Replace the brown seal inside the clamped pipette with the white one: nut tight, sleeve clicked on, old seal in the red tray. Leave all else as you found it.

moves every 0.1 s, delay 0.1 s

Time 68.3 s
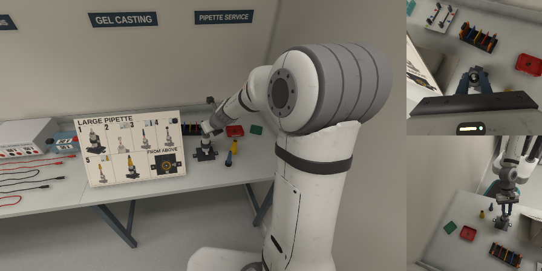C542 R502629397469582548584500554028e533523297

R500491499
R500482499
R502475498
R507475496
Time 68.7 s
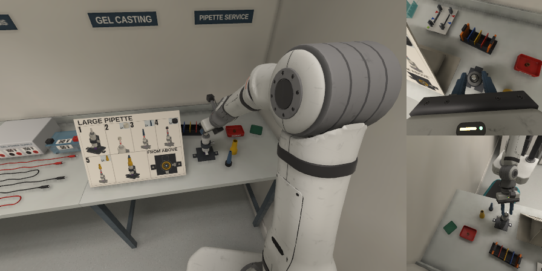C542 R502625397469582548584500554035e533522294

R518489490500501500500
R528505484500502500500
R535519481500503500500
R538527479500503500500
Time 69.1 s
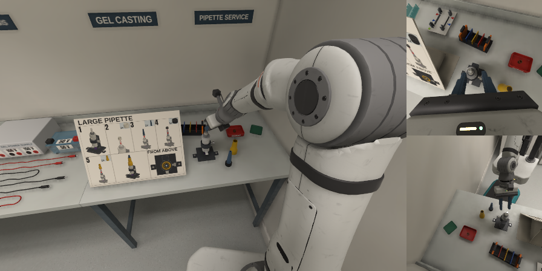C542 R509620393469582548585500553035e536519288

R538531479500503500500
R535531480
R527527485500501499500
R518522490500501499500
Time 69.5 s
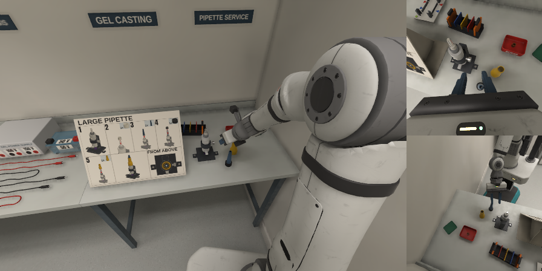C542 R525632384471582550587501550035e540519288

R509515495
R503508498
hold
R500501500
